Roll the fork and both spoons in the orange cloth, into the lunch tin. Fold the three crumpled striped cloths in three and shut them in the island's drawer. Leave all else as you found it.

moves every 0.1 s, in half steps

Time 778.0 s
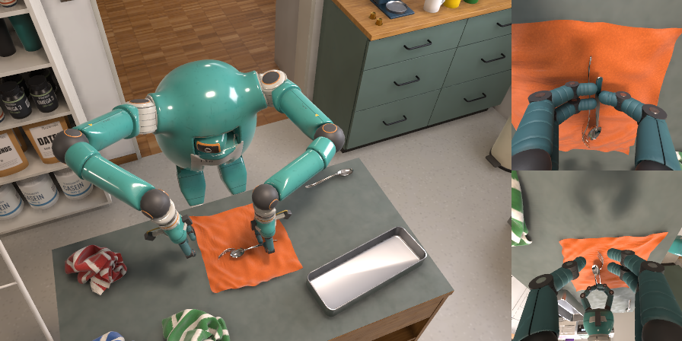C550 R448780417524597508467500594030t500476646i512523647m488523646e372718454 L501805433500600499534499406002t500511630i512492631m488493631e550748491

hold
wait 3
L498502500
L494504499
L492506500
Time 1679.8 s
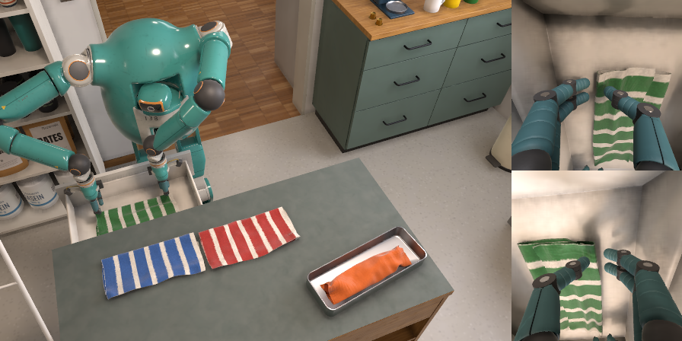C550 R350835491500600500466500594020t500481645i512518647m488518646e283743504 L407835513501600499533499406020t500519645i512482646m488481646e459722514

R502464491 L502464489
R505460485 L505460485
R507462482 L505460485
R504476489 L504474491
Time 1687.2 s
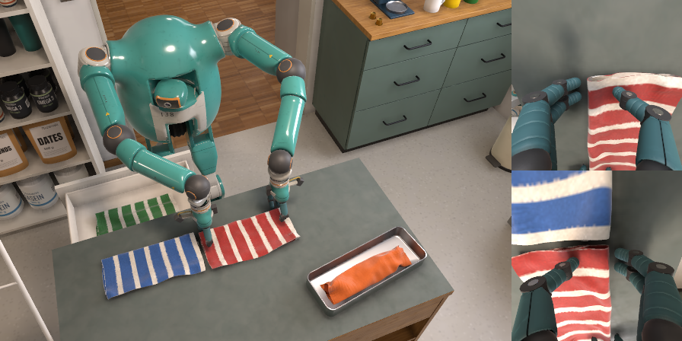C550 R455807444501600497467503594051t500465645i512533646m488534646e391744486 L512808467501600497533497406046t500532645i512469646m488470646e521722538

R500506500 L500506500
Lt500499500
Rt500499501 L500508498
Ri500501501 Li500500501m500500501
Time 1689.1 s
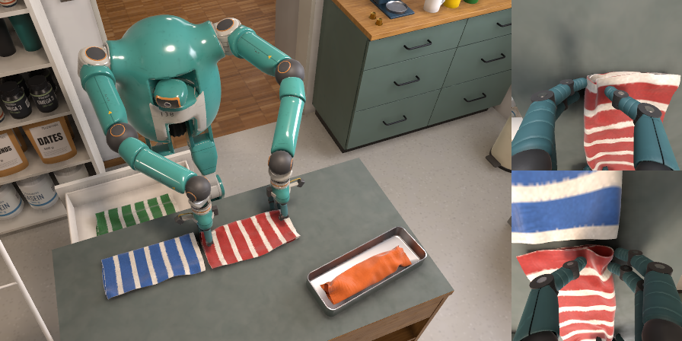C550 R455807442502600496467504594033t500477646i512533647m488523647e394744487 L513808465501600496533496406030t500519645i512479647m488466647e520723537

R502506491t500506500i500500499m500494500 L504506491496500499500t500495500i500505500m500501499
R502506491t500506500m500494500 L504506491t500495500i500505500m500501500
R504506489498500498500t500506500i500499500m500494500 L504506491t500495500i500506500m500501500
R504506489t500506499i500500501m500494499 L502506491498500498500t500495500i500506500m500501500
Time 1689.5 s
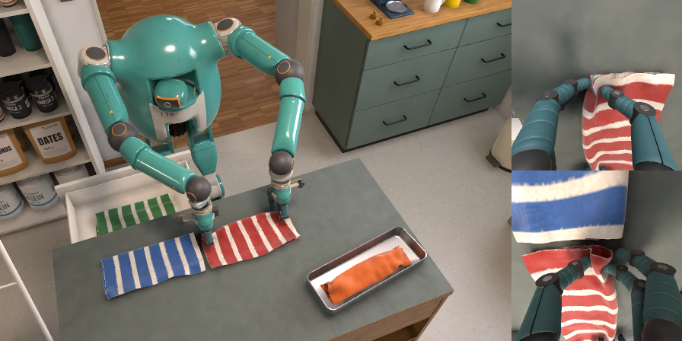C550 R456807440502600494467506594025t500484646i512536646m488517647e395744488 L513808464501600494533494406024t500514645i512484647m488461647e520723537

R502506489t500506499i500500501m500493499 L502506491495500497500t500495500i500506500m500501500
R502506489496500499500t500505500m500494500 L504508491t500495500i500506499m500501500
R504508489t500504500i500499500m500495500 L504508491t500495500i500507499m500501500
R504508489t500504500i500499500m500495500 L504508491498500498500t500495500i500507499m500501500
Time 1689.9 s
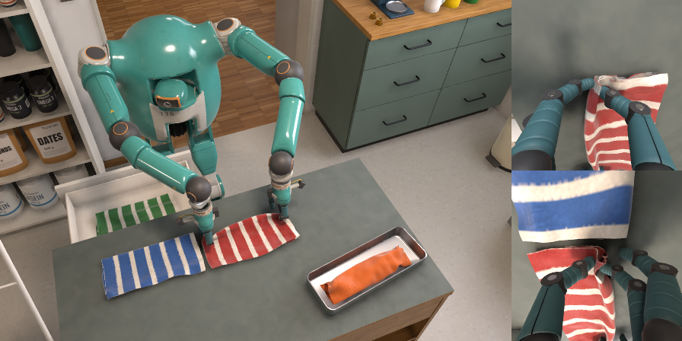C550 R456807439502600493466507594019t500490646i512541647m488511647e396743488 L514808463502600493533493406018t500509646i512489647m488457646e520723536

R502506489t500505500i500500499m500494500 Lt500494500m500501501
R502506491t500505500m500493499 L503506493t500494499i500503499m500501500
Rt500506500i500499500m500492499 Lt500493497i500508497m500506500
Rt500507499i500499500m500496498 Lt500484491i500516493m500515499
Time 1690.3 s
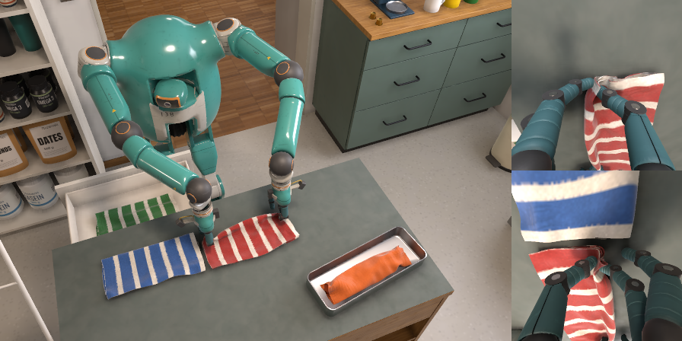C550 R457807438503600493466508594017t500493647i512543646m488510649e397743489 L514808463502600493533492406016t500505646i512488648m488454646e520723536

Rt500512494i500491500m500487495 Lt500477485i500524489m500524498
Rt500521488i500483498m500479490 Lt500477485i500524488m500525497
Rt500527482i500477496m500472486 Li500525488m500518497
R499506496498500500500 Lt500479487i500526488m500509498
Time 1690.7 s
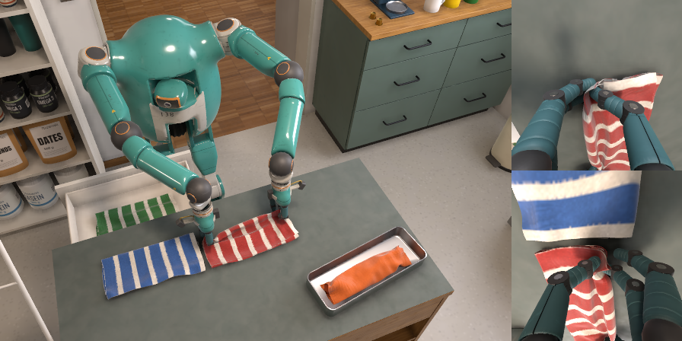C550 R457807438503600492466508594004t500498645i512528645m488511648e397743489 L514808462503600492533492406000t500498642i512491647m488477644e520723536

Rt500524484i500489498m500470486 Li500527487
Rt500521487
Rm500469486 Li500528487m500504499
Li500529487m500505499
R498506498i500497499m500468485
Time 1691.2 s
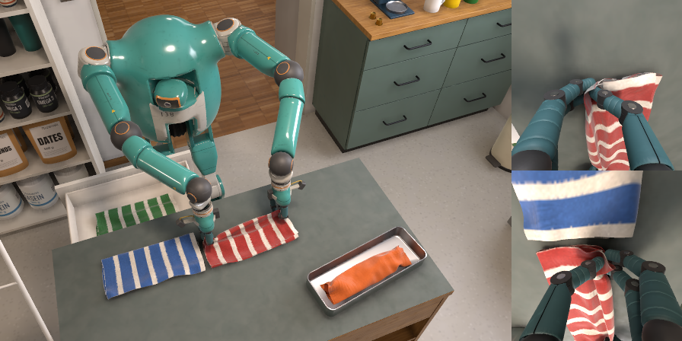C550 R457807438503600492466509594000t500502643i512519643m488511649e397743489 L514808462503600492533491406000t500497643i512490648m488479644e520723536

R498500498t500521486 L502498500
R498496498i500497499 L502492498i500529486
R497488496500502500500 L502484498498498500500m500505499
R498482498i500497499 L502480498i500529486
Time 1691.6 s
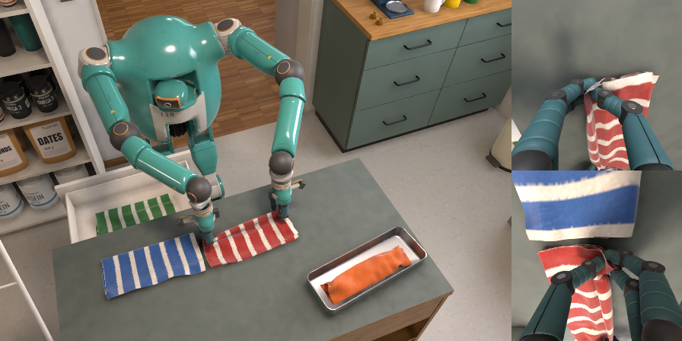C550 R457805438503600492467509594000t500503643i512518643m488511650e396743488 L514806462503600491533491406000t500498643i512491648m488480644e520722537

R500480500 L502478500
R500480500 L502478500
R500476500 L502474498t500479486
R500472500 L501470496i500529485
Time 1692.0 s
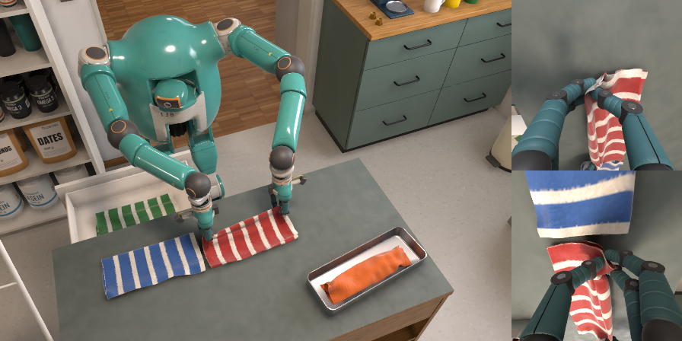C550 R457800438503600492467509594000t500503643i512518643m488511650e395740487 L514800461503600491534490406000t500498643i512491649m488481644e520719537

R500468500 L502468498
R500468500 L502466498
R498468500 L500466498
R498466500 L500464500
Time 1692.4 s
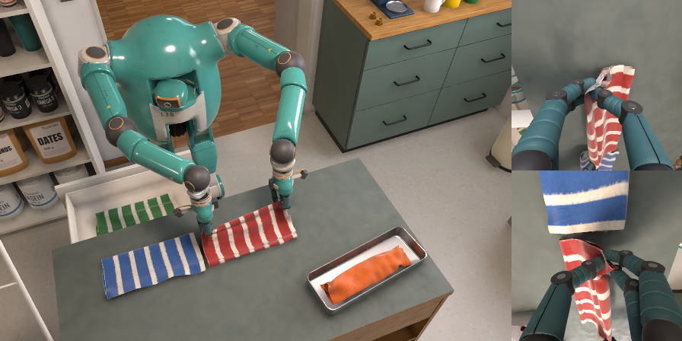C550 R457793438503600492467509594000t500503643i512518643m488511650e394736487 L515793461503600491534490406000t500498643i512491649m488481644e520715538

R498462502 L498462502
R499460506 L499460504
R496460511 L498460509
R494458513 L496458511
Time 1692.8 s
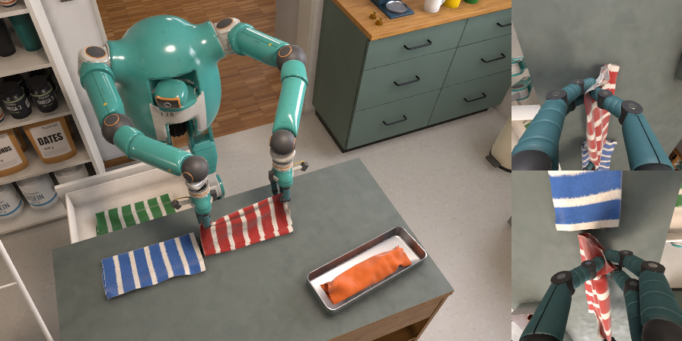C550 R456783439503600492467509594000t500503643i512518643m488511650e391731485 L514783462503600491534490406000t500498643i512491649m488481644e521709541

R495454515 L496456511
R495456515 L496456513
R496474511 L498474509
R498492502
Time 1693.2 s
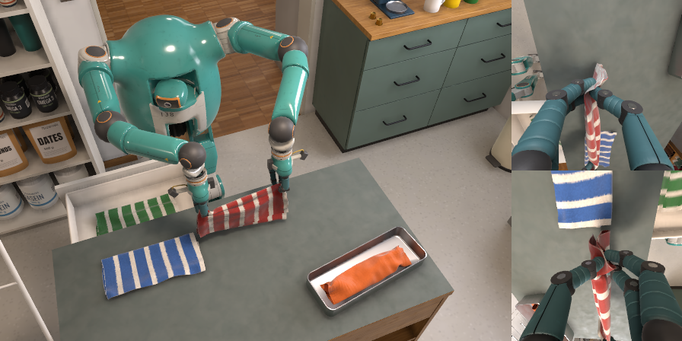C550 R455775442503600491467509594000t500503643i512518643m488511650e389729484 L513775464503600491534490406000t500498643i512491649m488481644e522705543

L500502500502500500500
hold
hold
hold
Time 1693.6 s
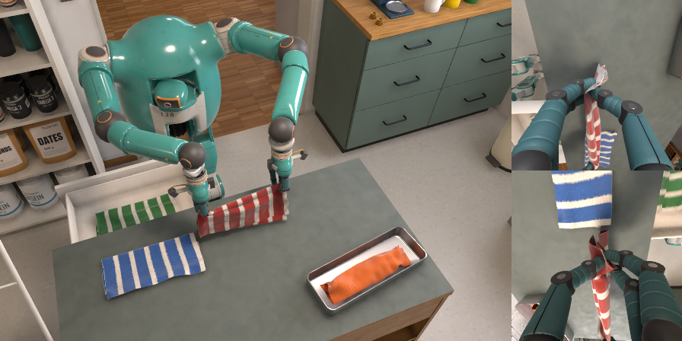C550 R456775442503600492467509594000t500503643i512518643m488511650e390729484 L513775464503600491534491406000t500498643i512491649m488481644e522705542

hold
hold
hold
hold
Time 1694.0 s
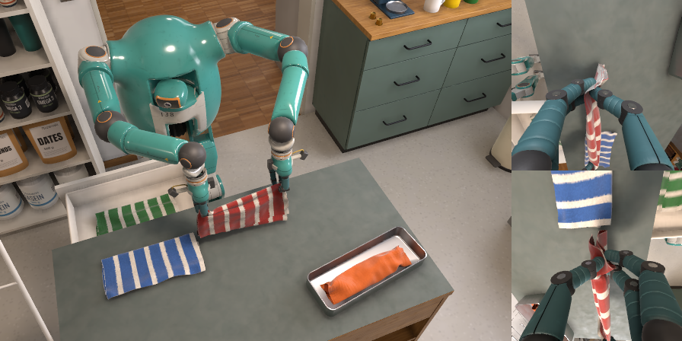C550 R456775442503600492467509594000t500503643i512518643m488511650e390729484 L513775464503600491534491406000t500498643i512491649m488481644e522706542

hold
hold
hold
hold
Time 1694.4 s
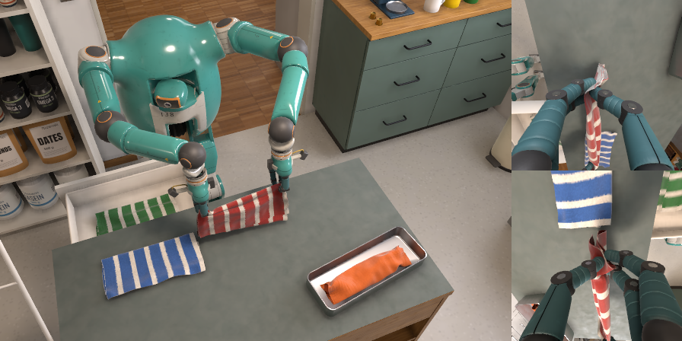C550 R456775442503600492467509594000t500503643i512518643m488511650e390729484 L513775464503600491534491406000t500498643i512491649m488481644e522706542

hold
hold
hold
hold
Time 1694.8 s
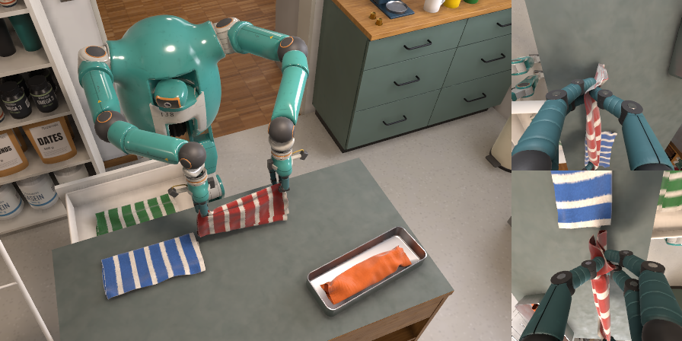C550 R456775442503600492467509594000t500503643i512518643m488511650e390729484 L513775464503600491534491406000t500498643i512491649m488481644e522706542

hold
hold
R493496518 L493496518
R486492535e463498487 L484492536
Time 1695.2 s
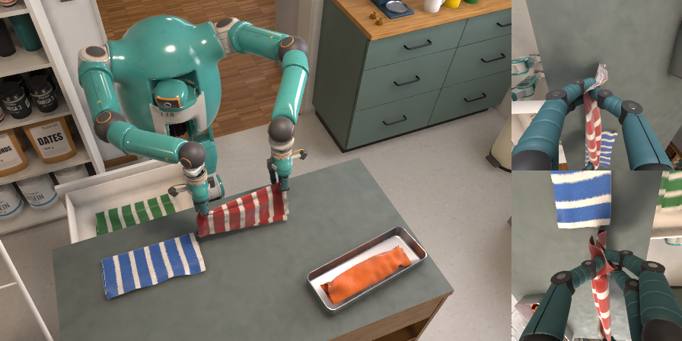C550 R455775444503600492467509594000t500503643i512518643m488511650e386729483 L512775467503600491534491406000t500498643i512491649m488481644e524703545

R479490541 L481490540
R477490539500500502500 L479490539
R479494537 L477496537502500500500
R478494535 L476496535
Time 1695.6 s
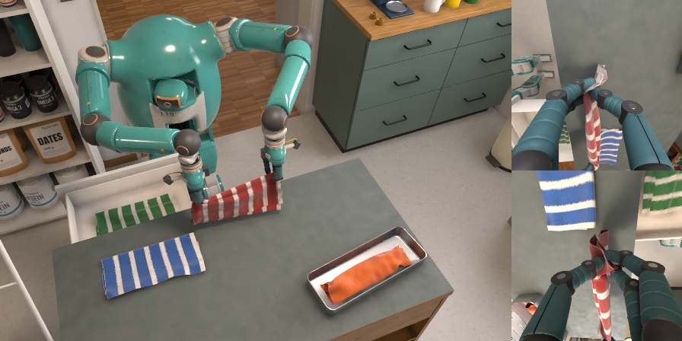C550 R451773452502600491467509594000t500503643i512518643m488511650e379729481 L508773474504600491533491406000t500498643i512491649m488481644e527700550

R472498534 L472496534502500502500e505480517
R468498533 L468498535
R457498531 L457498531
R446498529504500501500 L446500527502500500500
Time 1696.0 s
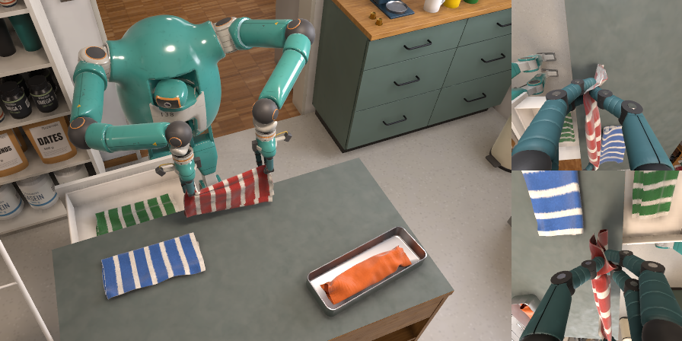C550 R443773459503600491467509594000t500503643i512518643m488511650e370731479 L501773481503600492534491406000t500498643i512491649m488481644e527697553

R435500523 L435500523
R430502520 L430500520502500502500
R426500516 L426500516
R427498512 L427500512
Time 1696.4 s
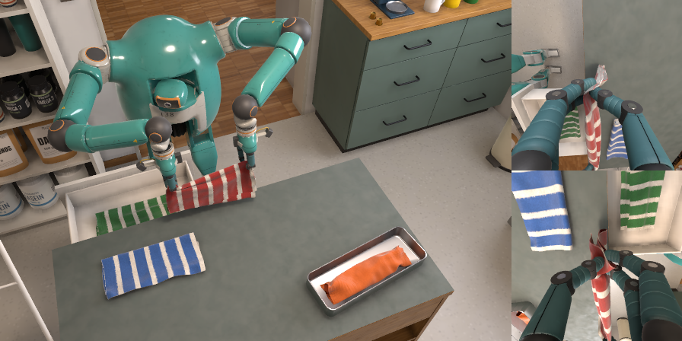C550 R428773463502600492467508594000t500503643i512518643m488511650e354732478 L486773486503600493534492406000t500498643i512491649m488481644e524694550

R430500505 L430500507502500500500
R431500501502500502500e435494511 L433500503
R431500499e433492513 L430502497
R428502496e434494517 L428502496e453492468
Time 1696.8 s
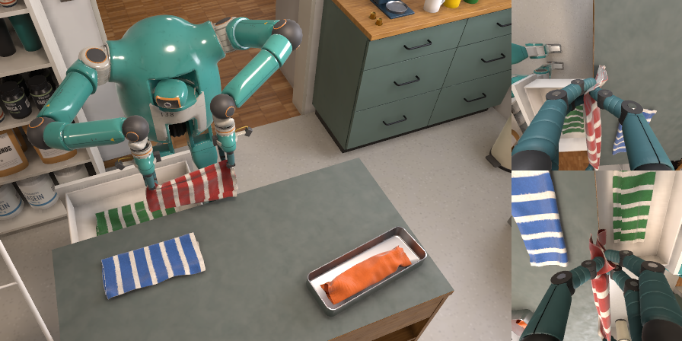C550 R413773464502600493467507594000t500503643i512518643m488511650e339732481 L470773486503600494533493406000t500498643i512491649m488481644e516693544

R427504494 L427504494502500502500e451496467
R425502492502500500500 L425502492e447498468
R423504491 L425506490
R424504488502500502500 L425506490
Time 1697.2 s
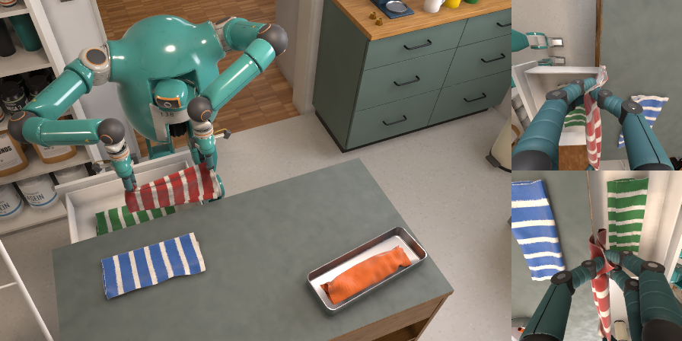C550 R396773462502600494467506594000t500503643i512518643m488511650e324730486 L454774484502600495534494406000t500498643i512491649m488481644e504692536

R429508489 L429508489
R431506489 L433506489
R435506490 L437508490
R441508491 L441510491
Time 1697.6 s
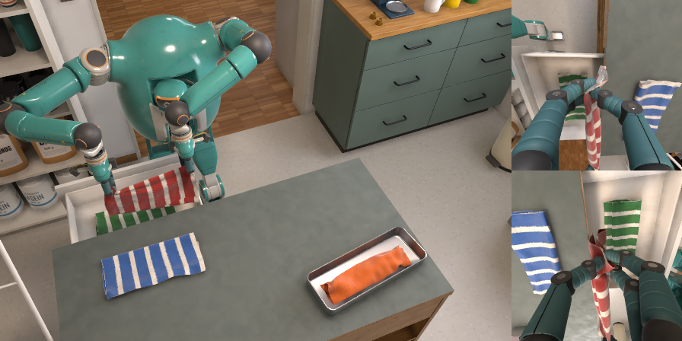C550 R381775460501600495467505594000t500503643i512518643m488511650e312729493 L439775482502600495534494406000t500498643i512491649m488481644e492694530

R445512490 L445512490
R449516489 L449516489
R451522491 L451522491
R451526491 L454526493
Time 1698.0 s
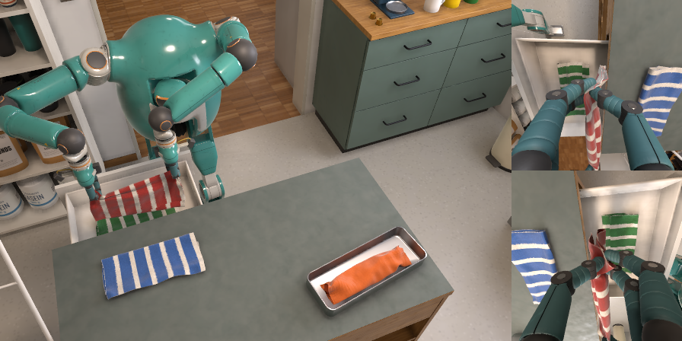C550 R370779458501600495467505594000t500503643i512518643m488511650e305727499 L427779480502600495534495406000t500498643i512491649m488481644e482698526

R458530492 L460530493
R468532494 L468532494500500500500
R481534498 L481536496
R490536500 L491536498
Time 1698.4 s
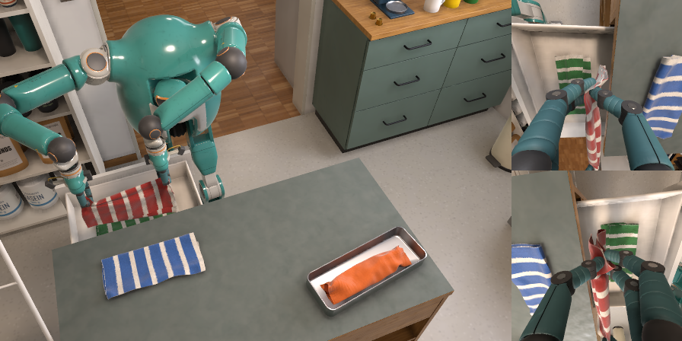C550 R362786456501600495467505594000t500503643i512518643m488511650e301728503 L420786479502600496534495406000t500498643i512491649m488481644e475703523

R496538501 L498538500
R498540500 L498540500
R498540500 L498540502
R498538500 L500536500
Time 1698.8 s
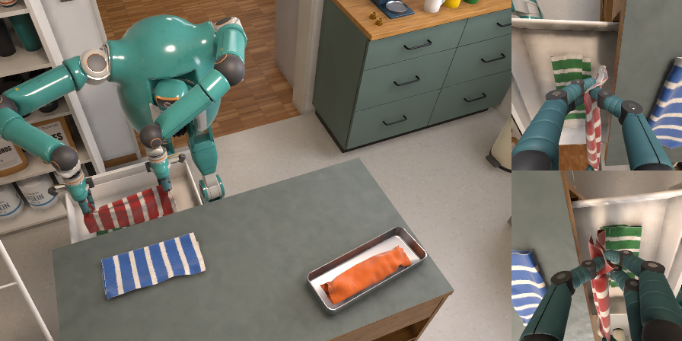C550 R362794456501600495467505594000t500503643i512518643m488511650e300731503 L419795479502600495534495406000t500498643i512491649m488481644e474708522

R500534502 L500534502
R500534500498500500500 L500534502
R498532500e498504500 L500532500
R498530502498500498500 L500532500498500500500e493510497
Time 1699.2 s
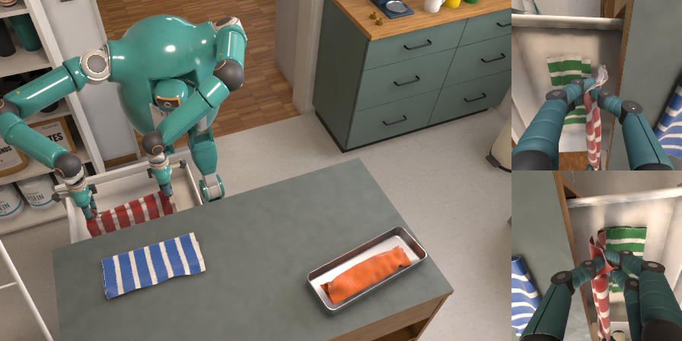C550 R362802457501600494467506594000t500503643i512518643m488511650e300734503 L419802479502600495534495406000t500498643i512491649m488481644e473712521

R500528500 L500530502
R498524500 L500522502498502498500
R498518502 L500518502
R500506500
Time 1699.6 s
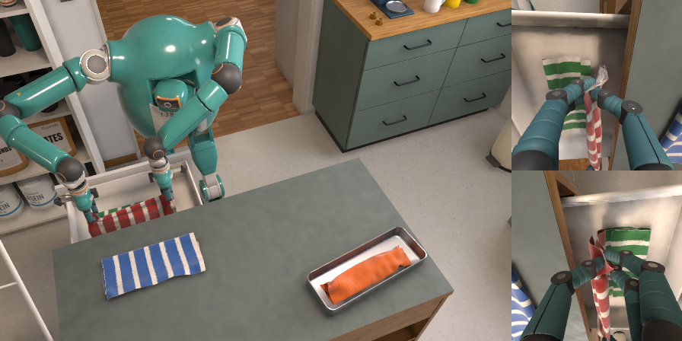C550 R361807457502600494467507594000t500503643i512518643m488511650e300735503 L419808479503600494533493406000t500498643i512491649m488481644e472714520

hold
hold
hold
hold
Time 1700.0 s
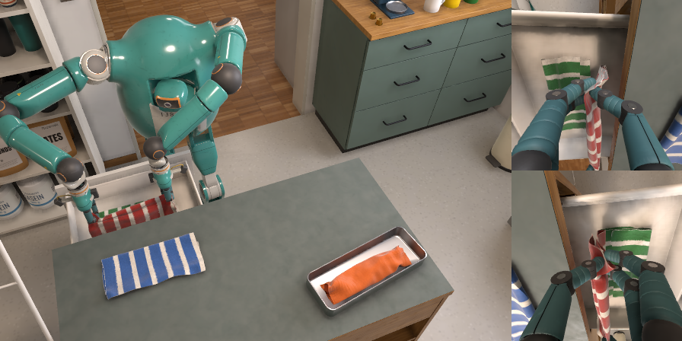C550 R361807457502600494467507594000t500503643i512518643m488511650e300735503 L419808479503600494533493406000t500498643i512491649m488481644e472714520

hold
hold
hold
hold
hold
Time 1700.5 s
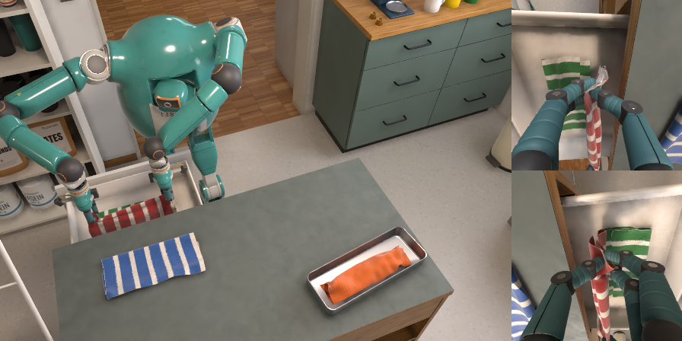C550 R361807457502600494467507594000t500503643i512518643m488511650e300735503 L419808479503600494533493406000t500498643i512491649m488481644e472714520

hold
hold
hold
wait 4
R500512502498500500500 L499510504
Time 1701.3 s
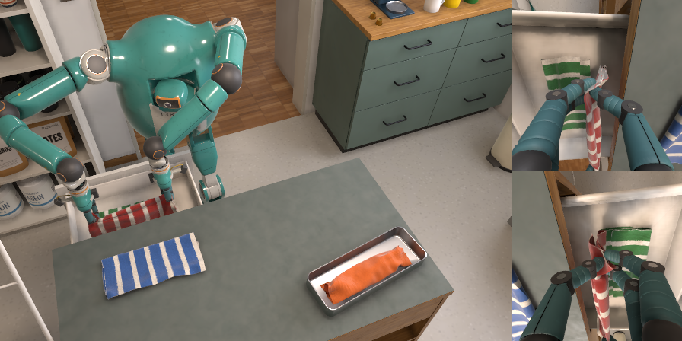C550 R361807457502600494467507594000t500503643i512518643m488511650e300735503 L419807479503600494533493406000t500498643i512491649m488481644e472714520

R500524502 L499522506498498500500
R501528504498500498500 L498526509
R501526504 L496524511498500500500
R497524507498500498500 L496524513498500498500
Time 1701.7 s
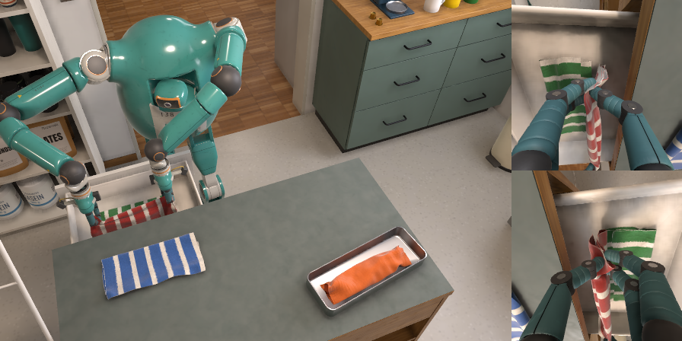C550 R362812457503600492467508594000t500503643i512518643m488511650e300738504 L419812481503600493534492406000t500498643i512491649m488481644e471716520

R496524509 L497524515
R494522513 L495522517498500500500
R493522518498500500500 L493522518498500500500
R492522522 L494522520498500498500
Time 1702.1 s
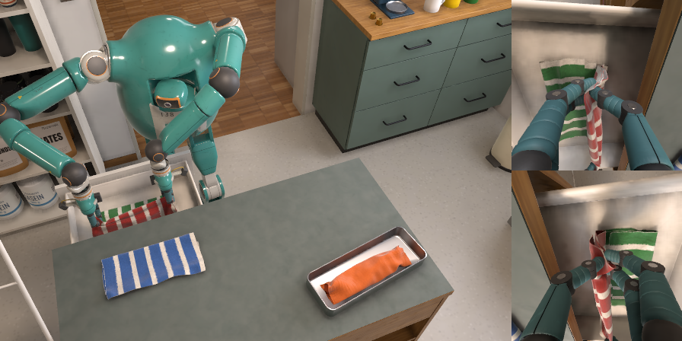C550 R361818460503600491467510594000t500503643i512518643m488511650e299739505 L417817484503600491534491406000t500498643i512491649m488481644e470717520

R492522522498500498500 L494522522
R492522522 L492522522
R492522522 L494522520
R492522522 L494522520
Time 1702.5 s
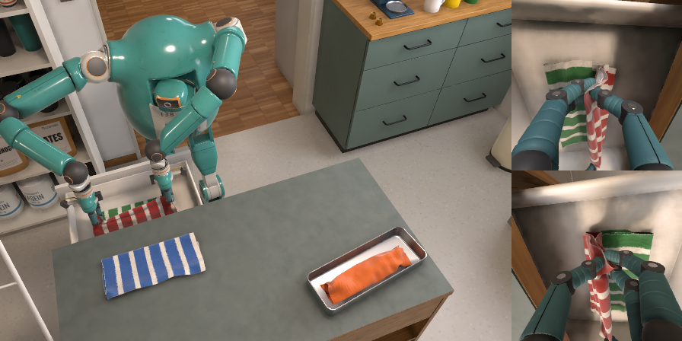C550 R359823465504599490467511594000t500503643i512518643m488511650e296739508 L416822489504599490534490406000t500498643i512491649m488481644e468719520

R492522522 L492522522
R492522520 L492522524
R492522522 L494522524
R492522522 L494522522
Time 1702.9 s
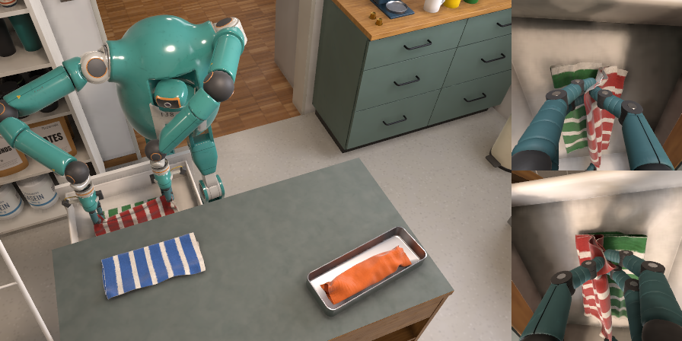C550 R357827470504599490467511594000t500503643i512518643m488511650e295740510 L414827493504599490534490406000t500498643i512491649m488481644e465721520

R492522522 L492522522
R492522522 L492522522
R494520522 L494520520
R494520520 L494520520
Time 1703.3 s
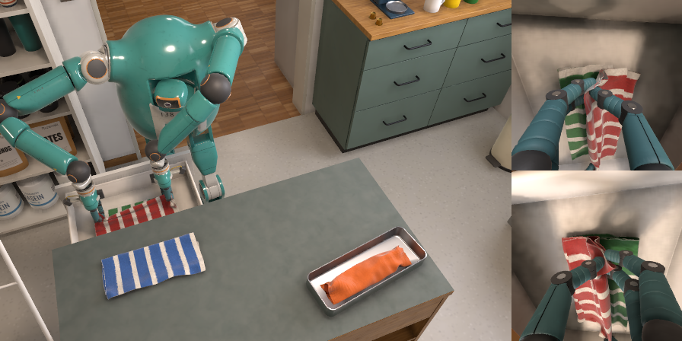C550 R356832475504599490467511594000t500503643i512518643m488511650e294741512 L413832498504599490534490406000t500498643i512491649m488481644e463723520

R494520520 L494520520
R494520520 L494520520
R493518518 L494518520
R493516518502500502500 L495516517
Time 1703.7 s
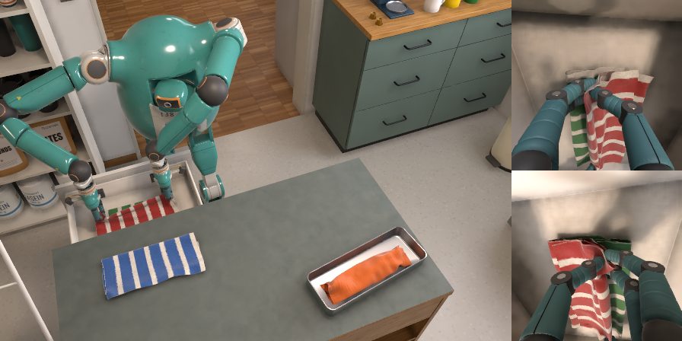C550 R354836478504599490467511594000t500503643i512518643m488511650e293743513 L411836502504599490534490406000t500498643i512491649m488481644e461725520

R495514515 L495514515502500502500
R496512513 L494512513
R496512511502500500500 L496510513
R495508507 L498506509
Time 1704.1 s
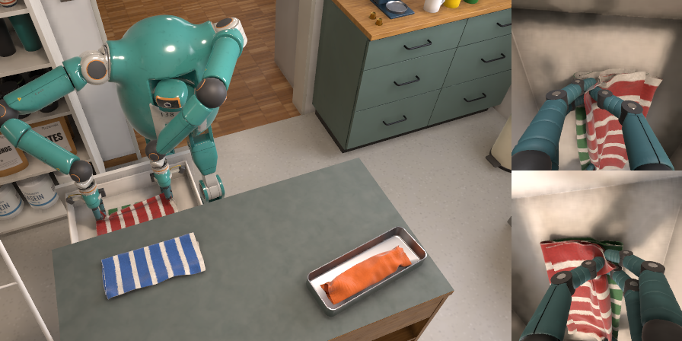C550 R353839482503600491467509594000t500503643i512518643m488511650e292744514 L410839505503600491534491406000t500498643i512491649m488481644e460727520

hold
hold
hold
R499498504t500517489i500497500m500471486 L499500504502500500500t500483488i500526487
R498498509502500502500t500502496i500498501m500485492 L497500507t500497496i500512493m500503500
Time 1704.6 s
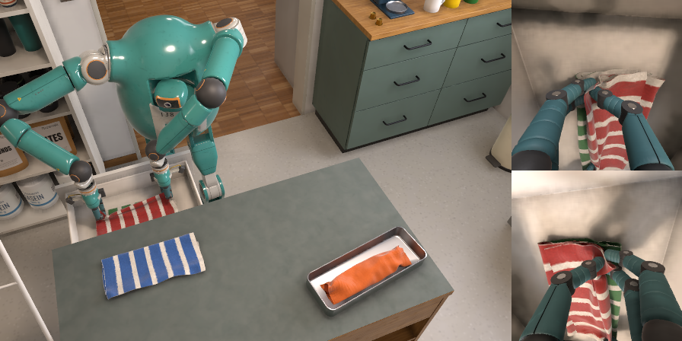C550 R353840482503600492467509594000t500503643i512518643m488511650e292744514 L410839506503600492534491406000t500498643i512491649m488481644e459727520

R496500511t500485501i500499503m500501496 L498500509502500502500t500515501i500497497m500502502
R496500511502500502500t500479502i500500503m500507497 L498500509504500501500t500521502i500491498m500501503
R496500511t500478503m500509497 L497500507t500522503i500489498
R498500511502500502500m500508500 L497500507502500502500i500491500
